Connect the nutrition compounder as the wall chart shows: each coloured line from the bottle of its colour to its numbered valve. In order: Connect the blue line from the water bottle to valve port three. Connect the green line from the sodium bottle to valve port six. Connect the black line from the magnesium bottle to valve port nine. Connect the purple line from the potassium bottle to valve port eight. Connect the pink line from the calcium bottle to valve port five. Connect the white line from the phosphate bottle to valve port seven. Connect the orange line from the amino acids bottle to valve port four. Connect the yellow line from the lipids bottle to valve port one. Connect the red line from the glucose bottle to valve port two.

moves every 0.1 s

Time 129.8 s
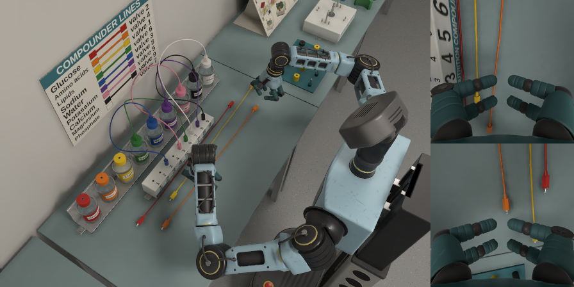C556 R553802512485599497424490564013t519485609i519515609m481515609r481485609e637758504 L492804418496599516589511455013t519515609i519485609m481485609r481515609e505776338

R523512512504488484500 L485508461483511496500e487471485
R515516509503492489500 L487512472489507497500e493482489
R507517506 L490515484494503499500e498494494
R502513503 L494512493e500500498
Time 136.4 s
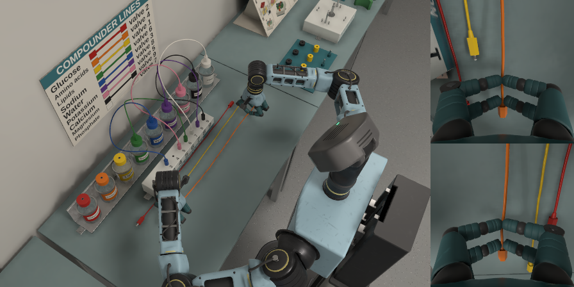C556 R540810498498600500417498556000t519494608i519507608m481509609r481492609e617760488 L469810390500600502584501446000t519507609i519492609m481491609r481510609e483771315

R493469487496511514500 L497469491515489503500i500505496m500505496
R488470486496512516500 L494470491517487504500t500496497i500506496m500506496r500494496
R484472486496513518500 L490472492517487504500t500495496i500507495m500507495r500493495
R481474486496513518500 L488473493517487504500i500508494m500508494r500492494
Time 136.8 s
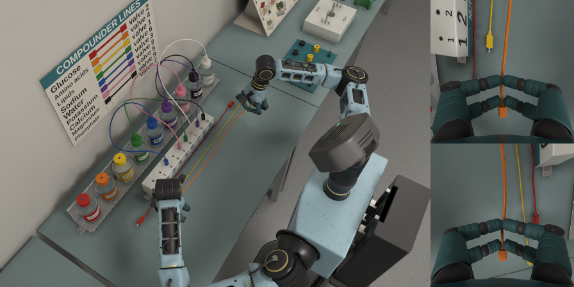C556 R536800494479598498427486567000t519494608i519507608m481509608r481492609e623756488 L467799388493598520590515460000t519506609i519493609m481491609r481509609e484769305

R479476485495513519500 L486474495518487504500t500494496m500509494r500491494
R477476485495513519500 L485475496518486504500t500496497i500506496m500506496r500494496e507492472
R476476484496513519500 L484476497518486504500t500497498i500504497m500504497r500496497
R475476484496513519500 L484476498518487504500i500505497m500505497r500495497
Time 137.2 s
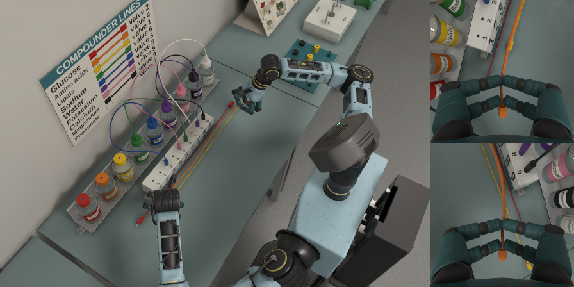C556 R527791489458591498443476579000t519494608i519507608m481509608r481492609e626754487 L462790387484591539595526480000t519506609i519493609m481492609r481509609e486766295

R474477483496513519500 L484475499518487504500i500504497r500496497
R473477483496513519500 L483474500519487504500i500505497r500495497
R472477482496513518500 L483474501519486504500m500505497
R471476482496513519500 L483474502518486505500
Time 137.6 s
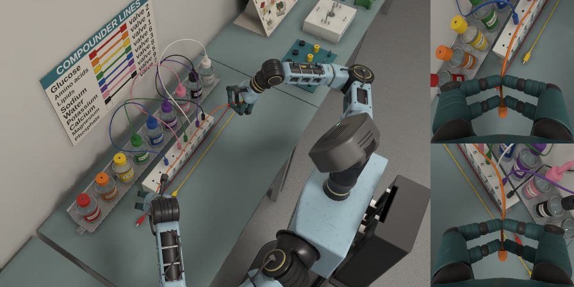C556 R517783483440580502463469588000t519494608i519507608m481509608r481492609e626754487 L455781388472579554595532502000t519506609i519493609m481491609r481509609e489764288

R471476481496513519500 L483474503518487505500i500506496m500506496r500494496
R471476481496513519500e486508502 L483474503518487505500t500496497i500507495m500507495r500493495
R471476480496513519500 L483473504518487504500t500495496i500508494m500508494r500492494
R471476479496513519500 L483473504519486504500m500509494r500491494
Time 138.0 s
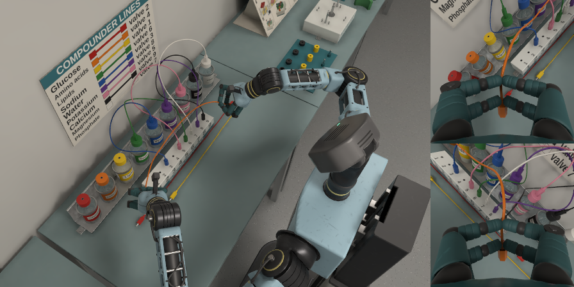C556 R506774477425565509484468593000t519494608i519507608m481509608r481492609e621757488 L449772389459565564591534524000t519506609i519493609m481492609r481509609e491764285

R472477478496514519500 L484473505519486505500t500494496i500509493m500510493r500491493
R472477478496514519500 L484474505519486505500
R473477476497513519500 L485474506518487505500
R473478476497513519500 L485474507518487505500
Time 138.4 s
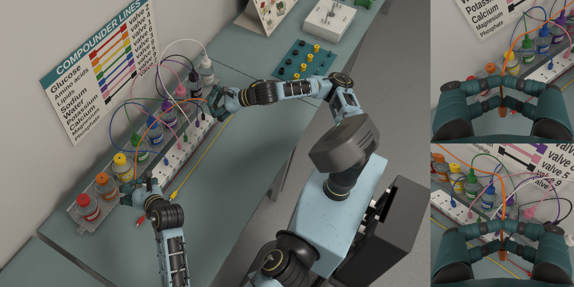C556 R497767471416550519504471596000t519494608i519507608m481509608r481492609e610765487 L443764391446550568584532544000t519506609i519493609m481492609r481509609e491766286

R473480475497513519500 L486475507518486505500e498512512
R474481475496514519500 L486475507519486505500
R475483474496514519500 L486477508518486505500
R476484473496514518500 L486479508518486505500
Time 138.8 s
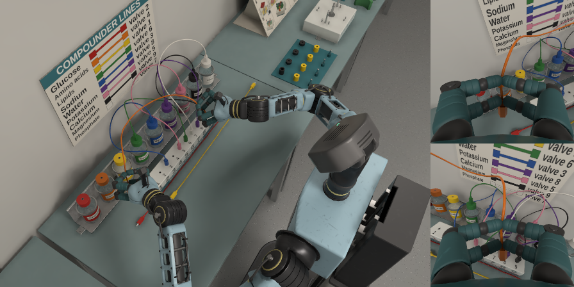C556 R486759462410530532527480594000t519494608i519507608m481508608r481492609e594774482 L436754394431530566573523565000t519506609i519493609m481492609r481509609e490771291

R476488472497513518500e455521472 L486481509518486505500
R476491471497513518500e456519469 L485483511518486505500
R475496469497513519500e459518465 L484487513518486505500
R475504469497513518500e462518462 L481493515518487505500
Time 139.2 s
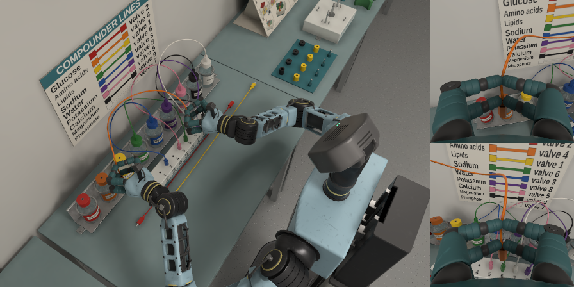C556 R478755453411515544543491590000t519494608i519507608m481508608r481492609e579781471 L431748397421515560561512578000t519506609i519493609m481492609r481509609e490779301

R475521471498509513500e473519464 L475506518513491503500
R476538475e486527462 L469520521507495502500
R478548484e500533463 L465530522
R482551492500500501500e508533465 L466533520
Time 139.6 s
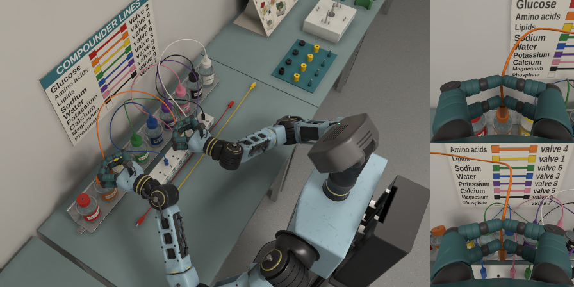C556 R468765444415504553553500585000t519494608i519507608m481508608r481492609e572790458 L419752404415504553553502585000t519506609i519493609m481492609r481509609e491785312

R486548500e512527473 L470531517
R490543503e512521478 L476528515
R493535505e510517481 L482523512
R495526504e508514482 L488518509
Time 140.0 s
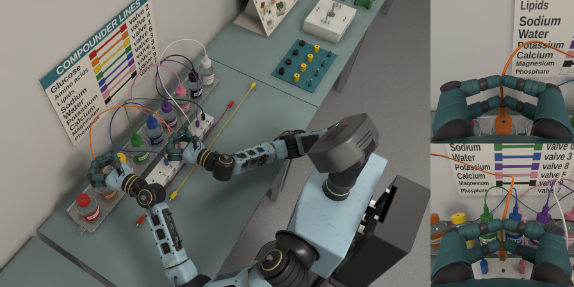C556 R464779444415503553553500585000t519494608i519507608m481508608r481492609e576798449 L410761409415503552553502585000t519506609i519493609m481492609r481509609e492786318

R497515502e505509488 L494511505
R500507501 Lt500495496i500508494m500508494r500492494
Lt500497498i500505497m500505497r500495497
Li500504497m500504497r500496497
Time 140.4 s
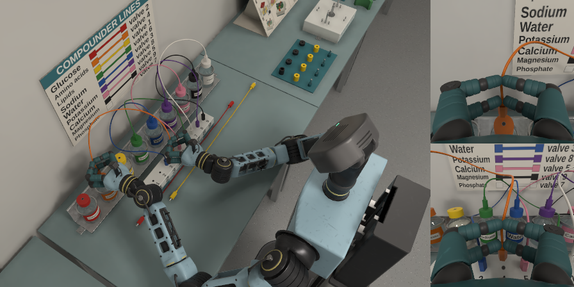C556 R462784444415503553553500585000t519494608i519507608m481508608r481492609e577800446 L408765411415504552553503585000t519506609i519493609m481492609r481509609e492787319

hold
hold
hold
R501499501
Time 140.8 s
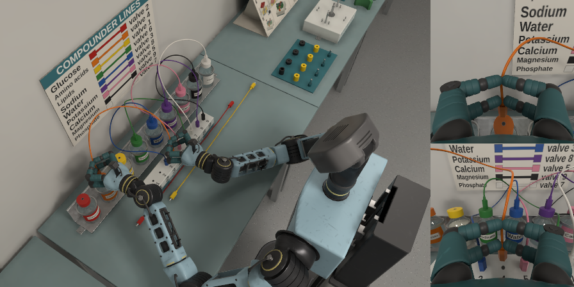C556 R462784444415503553553500585000t519494608i519507608m481508608r481491609e577800446 L408765411415504553553503585000t519506609i519493609m481491609r481509609e492787319

R502500502 L502499501
hold
hold
R501499500
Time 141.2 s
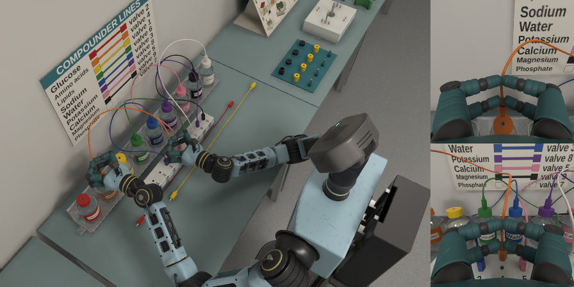C556 R463785445415503553553500585000t519494608i519507608m481508608r481491609e577800446 L408765411415504553553503585000t519506609i519493609m481491609r481509609e492787320

hold
hold
hold
hold
hold
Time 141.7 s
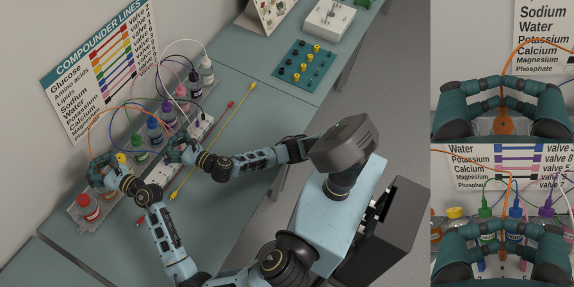C556 R462784445415504553553500585000t519494608i519507608m481508608r481491609e577800446 L408765411415504553553503585000t519506609i519493609m481492609r481509609e492787320

R502504500500500501500 L501504500499500500500
R502508499499500501500e504505492 L501508501498500499500
R502511499499500501500e506507489 L501511501
R502511499e505507488 L501510500
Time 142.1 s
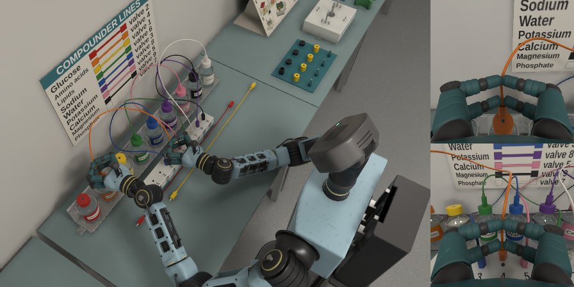C556 R463787445415503553553501585000t519494608i519507608m481508608r481491609e579802444 L408767411415505552553504585000t519506609i519493609m481492609r481509609e492787320

R502509500 L501509500
R501509500 L502509500
R501508501 L502508500
R501508501e503504493 L501508500
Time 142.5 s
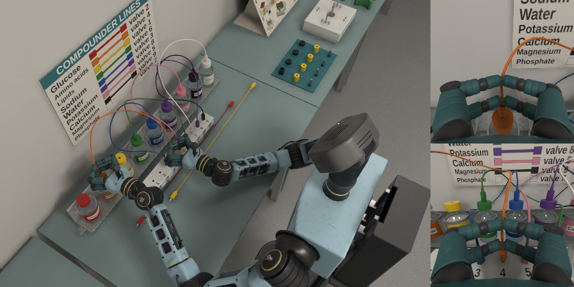C556 R463790445415503553553501585000t519494608i519507608m481508608r481491609e580803443 L408770411415505552553504585000t519506609i519493609m481491609r481509609e493788320

R501509500e503505490 L500509500i500505497m500505497r500495497
R500511501e503505489 L499511500i500506496m500506496r500494496
R499512501 L499513501t500496497i500507495m500507495r500493495
R499513502 L498513501t500495496i500508494m500508494r500492494
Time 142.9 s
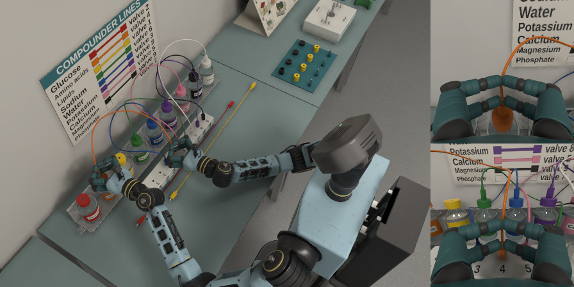C556 R463792444415503553553502585000t519494608i519507608m481508608r481491609e581804440 L408772411415505553553504585000t519506609i519493609m481492609r481509609e494789320

L497513501i500509494m500509494r500491494
R498508502 Lt500494496i500510493m500510493r500490494
hold
Li500509493
Lt500495496i500508494m500508494r500493494
L498508501t500497498i500505497m500505497r500496497
R499504501 L499504501i500504497
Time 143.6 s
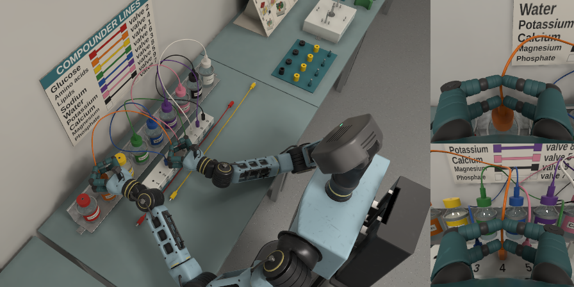C556 R463793445415503553553502585000t519494608i519507608m481508608r481491609e581804439 L408773411415505553553504585000t519506609i519493609m481492609r481509609e494789320

R500500501 L499500501
R500498501 L499498501
R501497501 L500496500i500506496m500506496r500494497
R501497500 Lt500496497i500506495m500507495r500494496
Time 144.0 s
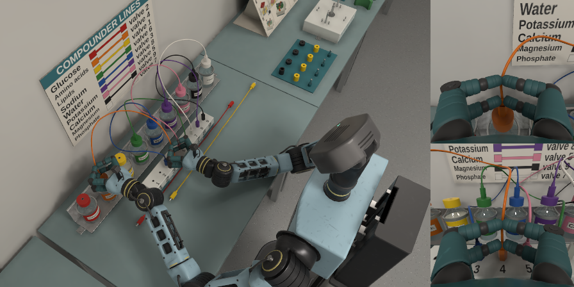C556 R463792445415504553553501585000t519494608i519507608m481508608r481491609e581805439 L408772411415506553553504585000t519506609i519493609m481492609r481509609e494789320

Li500507495r500493495
Lt500495497m500508495
Li500508494r500492495
Lt500495496i500509493m500509494r500491494
Lt500495497i500509494r500492495
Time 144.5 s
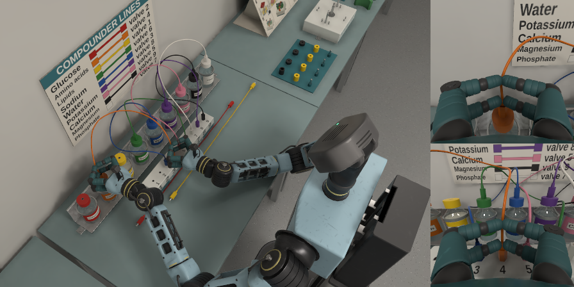C556 R463792445415503553553501585000t519494608i519507608m481508608r481492609e581805439 L408772411415506552553504585000t519506609i519493609m481492609r481509609e494789320

R502498500t500502498i500496497m500495496r500506496 Lt500505510i500498509m500498509r500502509
R503498500t500496500i500503500m500501499r500499499 L503498499t500527522i500468524m500468524r500531524
R504498499t500492501i500508501m500506501r500494500 L504498498t500552522i500445521m500446522r500553522
R506498497t500492501i500508501m500506501r500494500 L506499497t500551512
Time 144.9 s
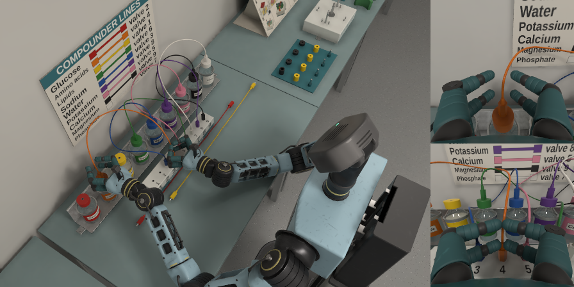C556 R463791444415503553553501585002t519491608i519509608m481510608r481490609e581805439 L408772411415505552553504585044t519530630i519470631m481469630r481531630e494789319

R510499494m500506501r500494501 L510499494e501500491
R515497492m500503500r500497500 L516497491t500516497i500483497m500483497r500516497
R521492490m500501500r500499500 L524493487
R525487490 L532490484t500503499
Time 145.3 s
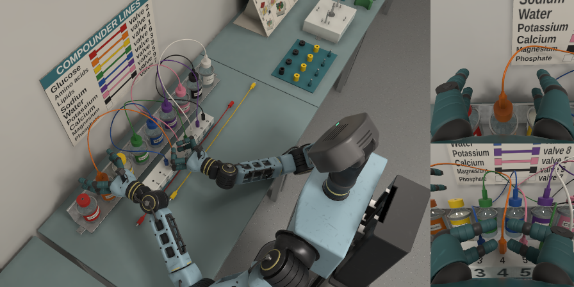C556 R466791442415503553553501585013t519485609i519514609m481515609r481485609e585806439 L412771409415505552553504585111t519564632i519437632m481437632r481563632e495790315

R526484493501498498500 L538489486498502499500
R523484498501496494500e513501513 L542491491494505499500e501496475
R517489501503492489500 L543497500489508497500e495489478
R511496503504489485500 L541504508485511496500e491485483
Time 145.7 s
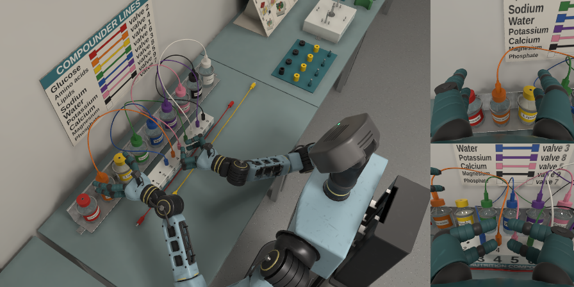C556 R475786440413508549549497587013t519485609i519515609m481515609r481485609e590807442 L426768404418510556557508582112t519566631i519434631m481434631r481565631e496789306

R507502505504487483500 L539509512483513496500e489483488
R507506507504486482500 L538512512482514495500
R508508510504486482500 L538513511481514495500
R509509512505486482500 L538513511481515495500
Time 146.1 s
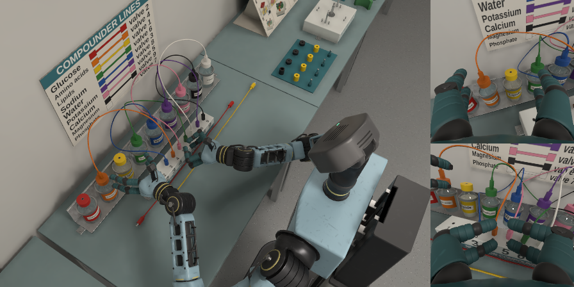C556 R477787442410522537534485593013t519485609i519515609m481515609r481485609e592803452 L438771408426524563567519572112t519566631i519434631m481434631r481566631e493784303

R511509515505485481500 L536514511481515495500
R513510517504485481500 L534514511481515495500
R516510519504486481500e511474537 L530515511481514495500
R518511521504486481500 L528514511481514495500
